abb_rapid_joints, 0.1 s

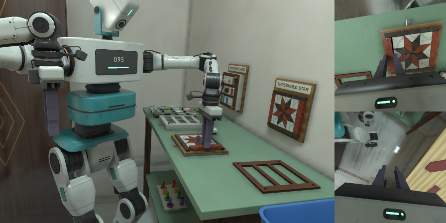R joints 129 82 -109 133 -73 101 -25, 300 -330 180, 0 0 -100, 97 -25 0, 33. L joints 95 44 -104 102 92 -79 112, 462 204 43, 0 0 -100, -82 57 1, 22. Torso joints 339. Base. Camera 905 -571 392, -63 74 -25, 75 66 6
T_ROB_R: MoveAbsJ [129.2,82.4,-109.4,132.7,-73.0,101.0,-24.7], vmax, fine, tool0;
T_ROB_R: g_MoveTo 33.2;
T_ROB_L: MoveAbsJ [95.3,43.6,-104.5,101.6,91.7,-78.9,112.4], vmax, fine, tool0;
T_ROB_L: g_MoveTo 22.4;
Set_torso [339.5];
Set_base [0.0,0.0,0.0];

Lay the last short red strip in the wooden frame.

T_ROB_R: MoveAbsJ [129.1,82.5,-109.5,132.8,-73.3,100.8,-24.7], vmax, fine, tool0;
T_ROB_L: MoveAbsJ [95.6,44.2,-105.2,102.5,91.6,-78.3,112.6], vmax, fine, tool0;
T_ROB_L: g_MoveTo 0.0;
Set_torso [341.0];
Set_base [0.0,0.1,0.0];
